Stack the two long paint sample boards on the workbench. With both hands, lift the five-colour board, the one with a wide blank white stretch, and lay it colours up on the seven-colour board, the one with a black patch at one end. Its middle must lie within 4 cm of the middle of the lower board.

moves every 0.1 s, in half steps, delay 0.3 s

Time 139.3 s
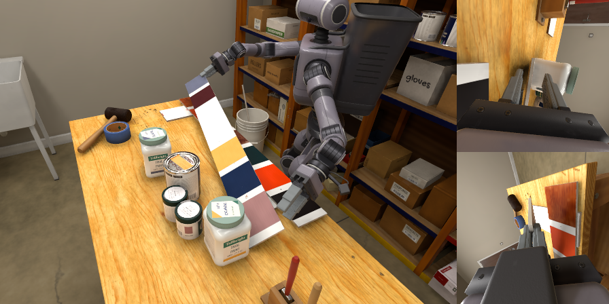C535 R474625587421551465546586522007e559612663 L542641384436549441455414478038e603640479

L490506498
hold
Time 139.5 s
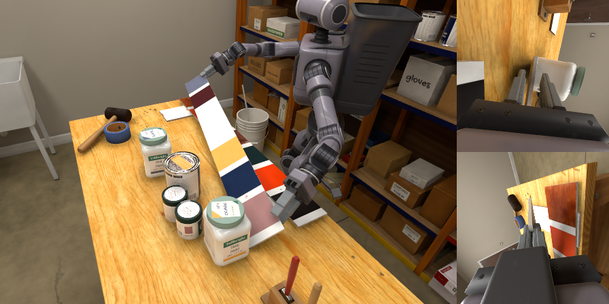C535 R474625587421551465546586522007e559612663 L537644383436550441454414477029e601639478

hold
L500500500500500500472
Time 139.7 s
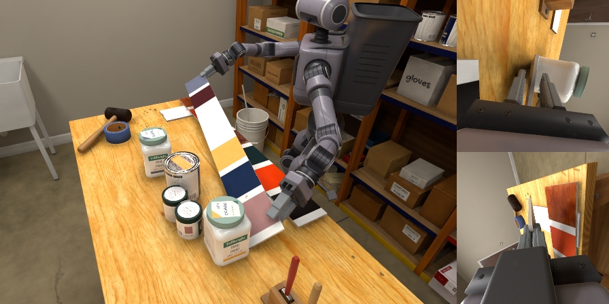C535 R474625587421551465546586522007e559612663 L536645383436550441454414477029e599639478

R500498500496500500500
hold
L499500502
hold
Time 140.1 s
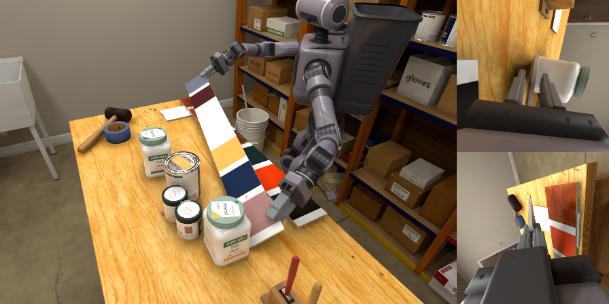C535 R474625587421551465546586522007e559612663 L535646382437550441454414477029e599638478

hold
L500500500
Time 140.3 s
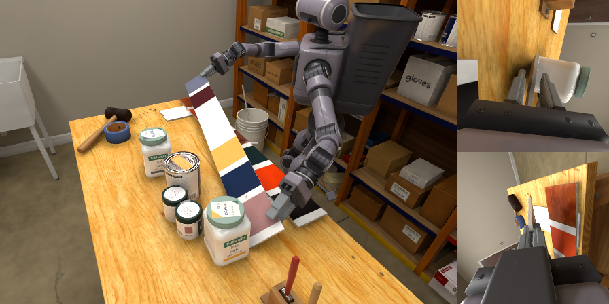C535 R474625587421550465545586522007e559612663 L535646382437550441454414477020e599638478

hold
hold
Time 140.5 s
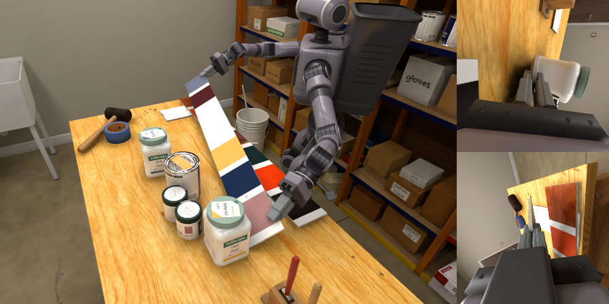C535 R474625587421550465545586522007e559612663 L535646383437550441454414477011e599639478

R502492501492498503500 L507474505496500505500
R502488505487498510500 L516450509492498510500
R501490513482494517500 L536436523487494516500
R500500517480490522500 L557440536484492524500
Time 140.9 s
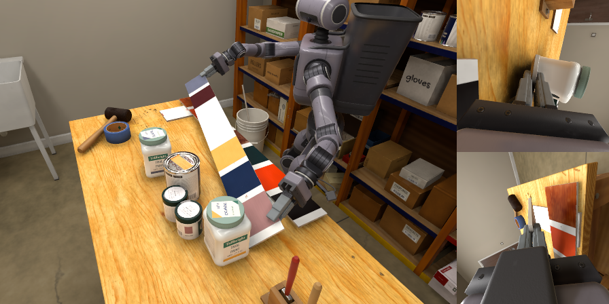C535 R474625587421550465545586522007e559612663 L535646383437550441454414477011e599639478

R500512517480490522500 L571458544483490526500
R500520515482488523500 L575476548484488524500
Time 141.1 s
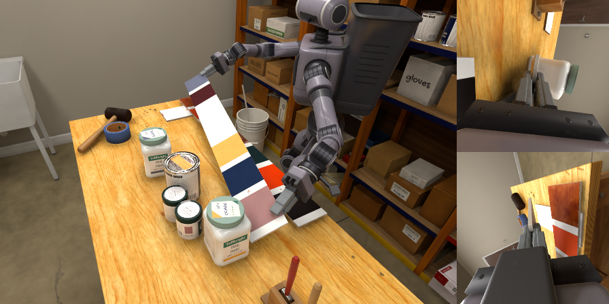C535 R474624588419545461541589519007e559614666 L538639384435544438458411480011e601640479

R498528514482488523500 L577494551486488524500
R497534512483488521500 L577506551486490524500
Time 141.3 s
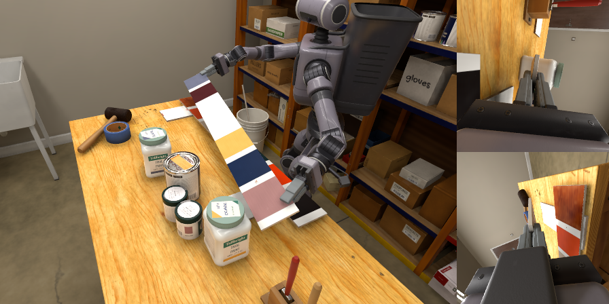C535 R474625590418535455532594515007e560618671 L545633388434534433467407485011e606646482

R498540510485490520500 L573522549486490523500
R497546507486490518500 L568534545489490521500
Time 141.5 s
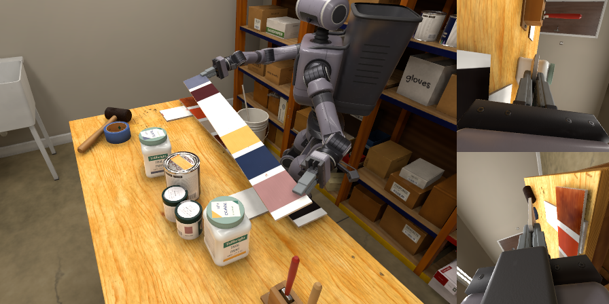C535 R474627592417525450523597511007e562624676 L554631393435525428476404489011e611653489

R496554505487492516500 L561548542491492518500
R497556503490494515500 L551554534492492514500e507538574
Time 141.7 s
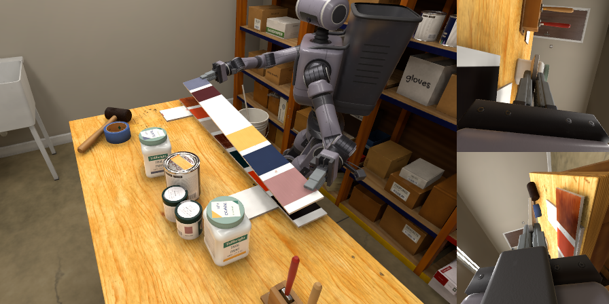C535 R473631593418516445514599507007e564631678 L563633399437515424485401493011e615661497

R498548499492496510500 L534550523495494511500e497528555
R498540499493498506500 L520540515497496507500
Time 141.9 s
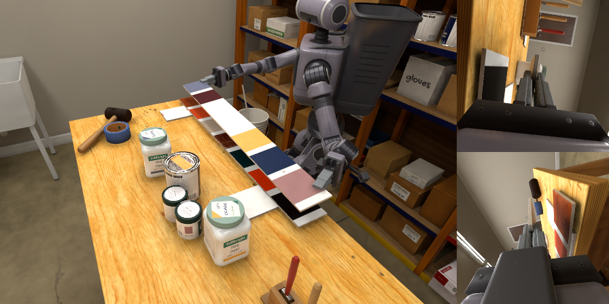C535 R473637595420508441507600503007e567638679 L570638404439507421493400497011e618667506

R499520497 L509522506
hold
